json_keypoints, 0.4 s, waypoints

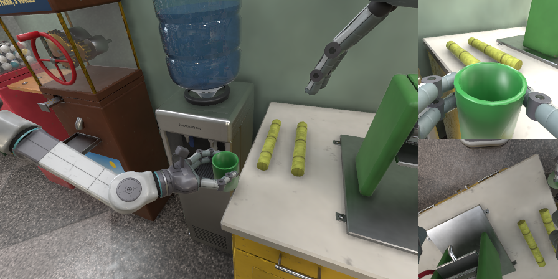R 490 5 1228, 0 0 -100, 0 100 0, 126, tips 0 -75 146, 12 74 147, -12 74 147. L 472 255 965, 95 -23 -21, -23 -97 0, 56, tips 0 38 145, 12 -36 147, -12 -35 146. Camera 208 -27 1351, 50 62 -61, 73 -68 -9
{"right": {"points": [490.2, 5.1, 1347.8, 490.3, -67.6, 1227.6, 490.6, 78.5, 1228.1], "thumb": [0.0, -74.9, 145.6], "index": [11.5, 73.6, 146.7], "middle": [-11.5, 73.6, 146.7]}, "left": {"points": [357.8, 281.7, 990.8, 463.1, 217.4, 965.2, 480.7, 291.8, 965.1], "thumb": [0.0, 38.3, 145.0], "index": [11.5, -35.6, 146.5], "middle": [-11.5, -34.9, 146.5]}}

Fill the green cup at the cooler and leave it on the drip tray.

{"left": {"points": [349.8, 353.7, 960.2, 464.5, 314.1, 934.7, 469.0, 376.0, 934.7], "thumb": [0.0, 9.7, 137.2], "index": [11.5, -11.7, 140.6], "middle": [-11.5, -12.0, 140.6]}}
